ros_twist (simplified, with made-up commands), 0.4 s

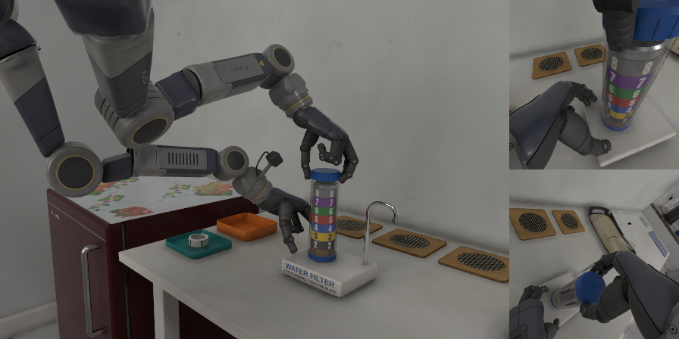R 592 -88 216, -2 1 -100, 55 -84 -2, 53, tips 15 13 124, 23 82 125, 6 81 125, -10 40 64, -21 39 58. L 593 -45 60, -1 -54 -84, -100 0 1, 72, tips 15 -3 124, 24 -90 125, 6 -91 125, -10 -40 66, -21 -39 60. Base. Camera -76 -592 388, 67 72 -19, 73 -68 1

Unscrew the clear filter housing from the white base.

right_twist: {linear: {x: 0.000, y: 0.001, z: 0.002}, angular: {x: 0.00, y: 0.00, z: 1.93}}
right_gripper: {position: 0.037}
right_thumb: {thumb_x: 0.002, thumb_y: 0.010, thumb_z: -0.002}
right_index: {index_x: 0.000, index_y: -0.010, index_z: -0.002}
right_middle: {middle_x: 0.000, middle_y: -0.010, middle_z: -0.002}
right_ring: {ring_x: 0.000, ring_y: 0.000, ring_z: -0.010}
right_little: {little_x: 0.001, little_y: 0.001, little_z: -0.009}
left_twist: {linear: {x: 0.000, y: -0.001, z: 0.000}, angular: {x: 0.00, y: 0.00, z: 0.00}}
left_gripper: {position: 0.072}
left_thumb: {thumb_x: 0.000, thumb_y: 0.000, thumb_z: 0.000}
left_index: {index_x: 0.000, index_y: 0.000, index_z: 0.000}
left_middle: {middle_x: 0.000, middle_y: 0.000, middle_z: 0.000}
left_ring: {ring_x: 0.000, ring_y: 0.000, ring_z: 0.000}
left_little: {little_x: 0.000, little_y: 0.000, little_z: 0.000}
cmd_vel: {linear: {x: 0.000, y: 0.000}, angular: {z: 0.000}}
